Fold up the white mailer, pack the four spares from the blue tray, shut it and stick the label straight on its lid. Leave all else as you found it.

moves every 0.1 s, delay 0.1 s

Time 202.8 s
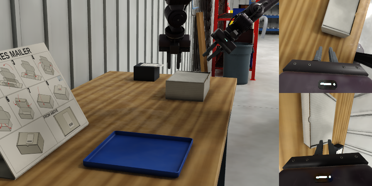C513 R575562677430571504429430504017e685479710 L534561611503590543600500492022e549462518

R489503518501502503516
R477507537501504506500
R473509543501505506500
R474508543501505506500
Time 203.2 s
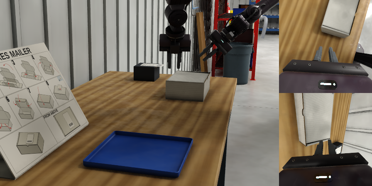C513 R570563685427568507432426506020e683480710 L534561612503590543600500492022e549462518

R475508544501504507500
R476507543501504507500
R475507542501505507500
R475507543501505507500
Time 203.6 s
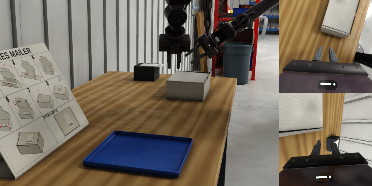C513 R559568705421560513440420509033e677485709 L534561612503590543600500492022e549462518

R475508543502505506500
R475508543502505506500
R474507543501505507500e469517492
R477506540501505506500
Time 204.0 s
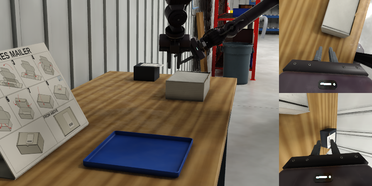C513 R547572725417552520449415511033e667491707 L534561612503590543600500492022e549462518

R486502524501503504500
hold
hold
hold
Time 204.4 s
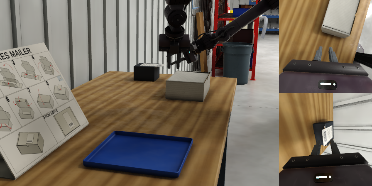C513 R540574736415547524455412513033e660496704 L534561612503590543600500492022e549463517

hold
R500500499
hold
L500500500
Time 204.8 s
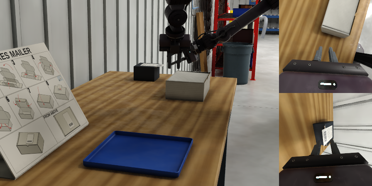C513 R540574736415547524455412513033e660496704 L534561612503590543600500492022e549463517

hold
hold
hold
R494502503
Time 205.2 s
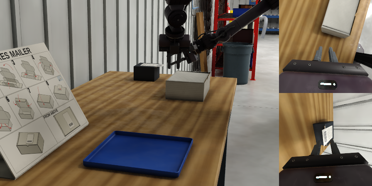C513 R540574736415547524455412513033e660496704 L534561612503590543600500492022e549463517

R488505507
R485506506
R486506504
R487505503
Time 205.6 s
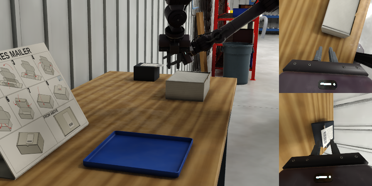C513 R535577739415547524455412513033e654498701 L534561612503590543600500492022e549463517

R490505503
R495502501
R499500499500501499500
L501499499
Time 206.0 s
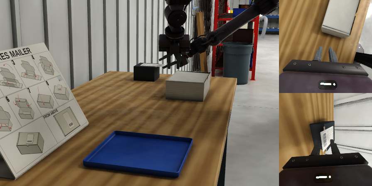C513 R531579740415547524455412513033e647501697 L534561612503590543600500492022e549463517

R502498499500500500500
R502498500500500500468
hold
hold
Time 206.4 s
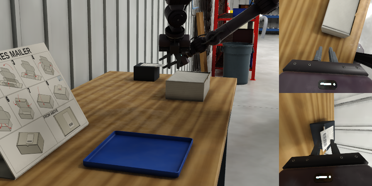C513 R531579740415547525454412513033e647501698 L534561612503590543600500492022e549463517

hold
hold
hold
R503503498 L501500502
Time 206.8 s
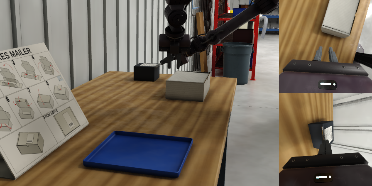C513 R530577740415546525455411513000e647501698 L534561612503590543600500492022e549463517

R502499498 L504501518500498500500
R502494498 L508501536500496500500
R501489499 L511501544500495500500
R500486500 L510501543500495501500e495506542
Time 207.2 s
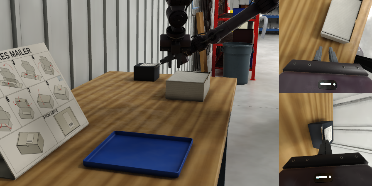C513 R530577740415547525455412513000e648500698 L536562620502590543600500495022e547464524

R498484500 L510501541500495501500e497505544
R497482499 L510501542500495500500e500508545
R496478499 L509502542500495500500e503510545
R496476500 L508501539500495500500e506507540
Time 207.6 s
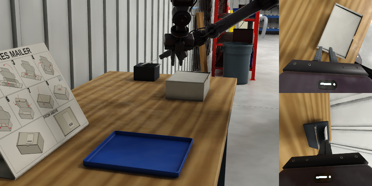C513 R529569741415547525454412513000e650497701 L540563642499591542600500504022e546467542

R497472499 L506500523
R500470495 L503500506
R507473482
R513478471
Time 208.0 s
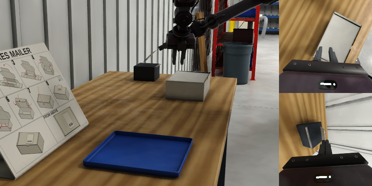C513 R528558740415547525455412513000e652490704 L542564651497591542600500507022e548469553

R517490464
R519498461
R519501460
R519500459
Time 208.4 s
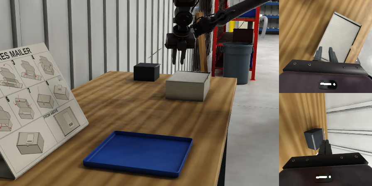C513 R535554726416548525454412513000e663487708 L542563651497591542600500507022e548469553

R520501457
R520501457e508501502
R520501456500499501500e506501502
R520500457
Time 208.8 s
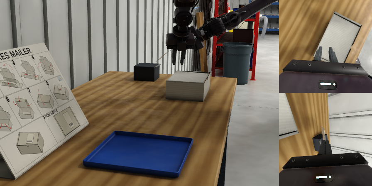C513 R543555708416548525454412513000e669487709 L542564651497591542600500507022e548469553

R521501456
R521501455
R521501454
R521501454
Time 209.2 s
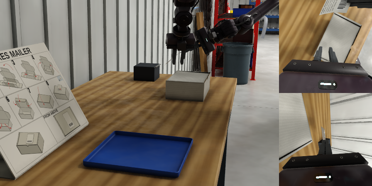C513 R554555686415547524455412513000e673489708 L542564651497591542600500507022e548469553

R522501453
R520501456e489513494
R513501473
hold
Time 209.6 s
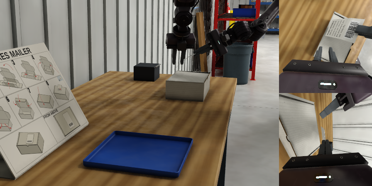C513 R562556669415547524455412513000e671494706 L542564651497591542600500507022e548469553

hold
hold
R501499499
hold
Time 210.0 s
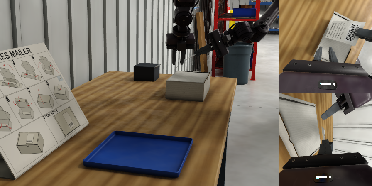C513 R562556667415547524455412513000e670495706 L542564651497591542600500507022e548469553

R501499498
L500498497
hold
L501499499
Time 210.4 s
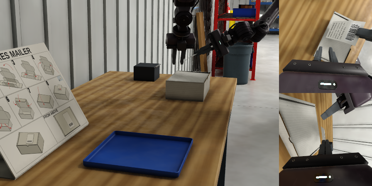C513 R563556667415547524455412513000e670495706 L542563650497591542600500507022e548469553

hold
hold
R500507499
R500515499500501500500
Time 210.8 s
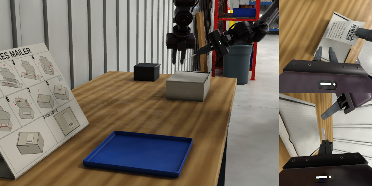C513 R562556667415547524455412513000e670495706 L542563651497591542600500507022e548469553

R501516498
R502514498
R504512498
R505510498
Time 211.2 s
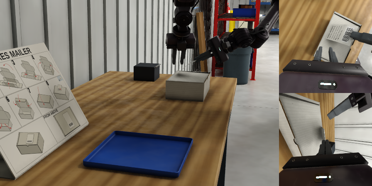C513 R563563667415547525455412514000e668499704 L542563651497591542600500507022e548469553

R506509497
R507510497 L501500501
R507510497 L506507512
R506511497 L512515523e508511528
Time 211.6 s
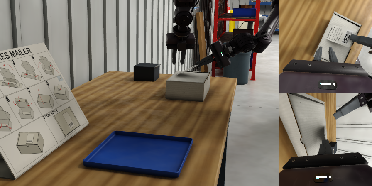C513 R565568666415547525455412514000e668501703 L542564652497591542600500507022e548469553

R505511498 L515519528500501500500e511513533
R505510499e495503497 L513520527e513515532
R504509498 L510520522
R503508497 L507518515
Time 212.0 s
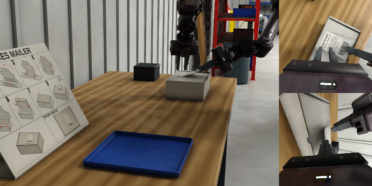C513 R567573666415547525455412514000e667503702 L548573664498591542600499506022e552475566

R502505497 L504513506
L501508500
L500505499
L501504499
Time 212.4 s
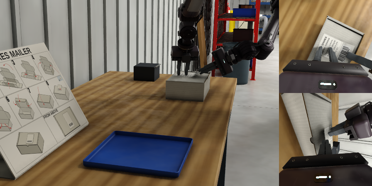C513 R568575665415547525455412514000e667504701 L549578667498591542600500506022e556479571

R501499498500500500500
hold
hold
R501499498500500500514
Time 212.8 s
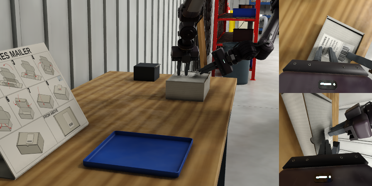C513 R568575665415547525455412513000e667504701 L549578667498591542600499506022e556480571

hold
R501498498
hold
hold
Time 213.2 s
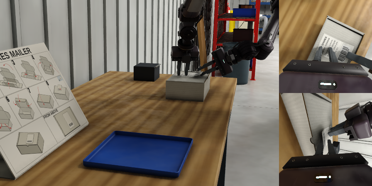C513 R567575665415547525455412513014e667504701 L549578667498591542600500506022e556480571

hold
R505499498
R512499496
R518498495
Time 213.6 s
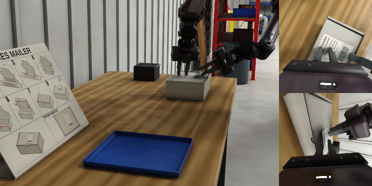C513 R569575664415547525455412513014e667504701 L549578667497591542600500507022e556480572

R519497494
R520494494
R522490493
R526486492 L501501498
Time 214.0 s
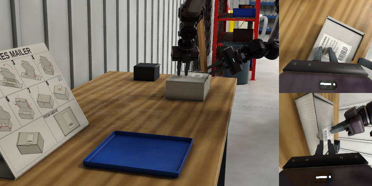C513 R578573662415547525455412514014e671504701 L549578667497591542600500507022e556480572

R531482490e512496503 L501497498
R526484492 L502493503
R512491495 L504491513
L507494519
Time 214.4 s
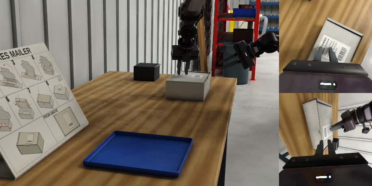C513 R589567659416547525455412514014e677503702 L550577669498591542600500506022e556479572

L507499520
L505503515
L503506506
L501507499
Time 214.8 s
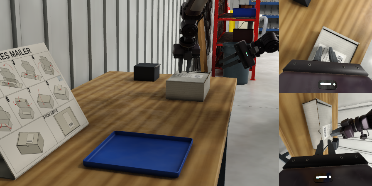C513 R589567659415547525455412514014e677503702 L552577677498591542600500506022e561481580

L500506497
L500502498
L500497498e501496502
L508493495500500500500e496493497
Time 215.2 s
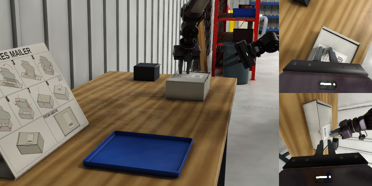C513 R589567659415547525455412514014e677503702 L552578677497591542600500506022e562482580

L521492492e494494494
L531495489
L534500489
L527504491
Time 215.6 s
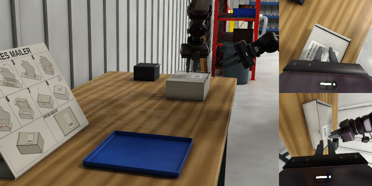C513 R589567659415547525455412514014e677502702 L562576674497591542600500506022e559479577

L512507496
L502508499
L500507499
L501502498
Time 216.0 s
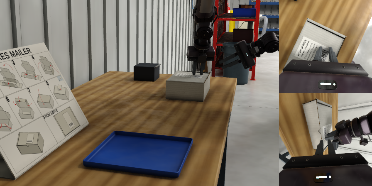C513 R589567659415547525455412514014e677502702 L567579673497590542600500507022e559482576

L501497498
L499493493
L496491485
L495494478e489492484
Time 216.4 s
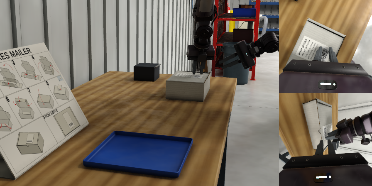C513 R589567659415547525455412514014e677502702 L566577671497591542600500506022e559481575

L494499476
L495503482
L498506492
L501508498
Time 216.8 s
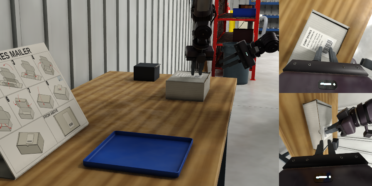C513 R589567659415547525455412513014e677503702 L564577663497590542600500506022e554479568

L501507499
L501505498
hold
hold
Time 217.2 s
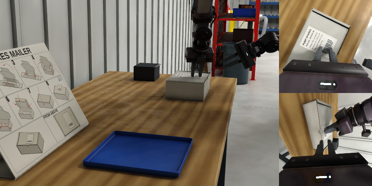C513 R589567659415547525455412513014e677502702 L564579663497590543600500507022e554480568

hold
R504493511500500500540 L501492497499500500540
R508486524500500500540 L501479495499500500540
R510482528500500500540 L500472490500500499540e492483488
R510482526500500500540 L500474480500500499540e490482481
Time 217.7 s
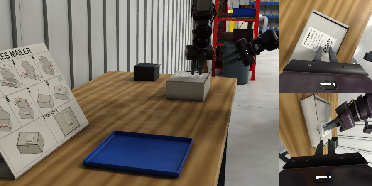C513 R591564665416547525455412514016e682497705 L564575662497591542600501507022e553478567

R509483526500500500539 L498476472500500500537e489484474
R508485524 L498477470e490485472
R505490514 L498476468e491484469
R502496504 L498474467e493483468
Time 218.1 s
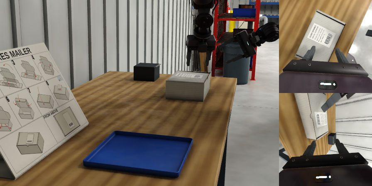C513 R595557677416547525455412514070e693482708 L563564652497591542600500507070e549470556

Re501499500 L497473465e495483464
L497475465e498484465
L499484478
L501495492
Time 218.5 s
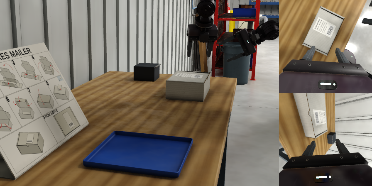C513 R595556678416547525455412514070e695481707 L562553637497591542600500507070e546463540

hold
hold
hold
hold
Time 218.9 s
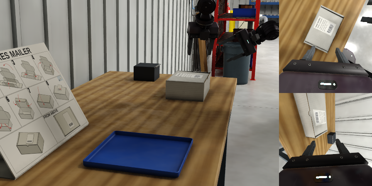C513 R595556678416547525455412514070e695481707 L562551636497591542600500507070e546462538

hold
L500499498
R500499498
hold
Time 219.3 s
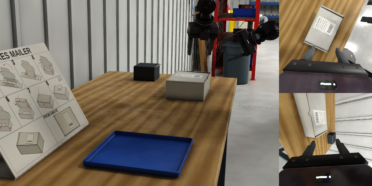C513 R595556678416547525455412514070e695481707 L562551635497591542600500506070e546462538

hold
hold
hold
hold
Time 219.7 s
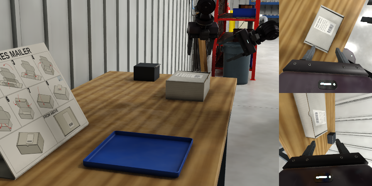C513 R595556678416547525455412514070e695481707 L562551635497591542600500506070e546462538

hold
hold
hold
hold
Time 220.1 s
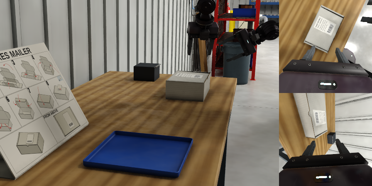C513 R595556678416547525455412514070e695481707 L562551635497591542600500506070e546462538

done
